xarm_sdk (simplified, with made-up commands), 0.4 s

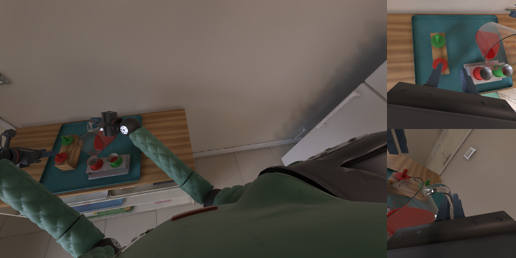R 755 219 219, 64 76 -14, 54 -31 78, 9. L 677 428 193, 46 -31 -83, -55 -84 0, 42. Base. Camera 128 -25 825, 53 -24 -82, -41 -91 1
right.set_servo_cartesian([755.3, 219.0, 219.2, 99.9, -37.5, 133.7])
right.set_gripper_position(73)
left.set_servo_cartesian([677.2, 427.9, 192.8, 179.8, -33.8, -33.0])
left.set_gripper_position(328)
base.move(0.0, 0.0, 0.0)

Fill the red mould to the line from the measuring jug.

right.set_servo_cartesian([750.3, 220.7, 219.0, 99.7, -37.7, 133.8])
right.set_gripper_position(0)
left.set_servo_cartesian([678.2, 430.2, 193.5, 179.9, -33.9, -32.8])
base.move(0.2, 0.2, 0.0)
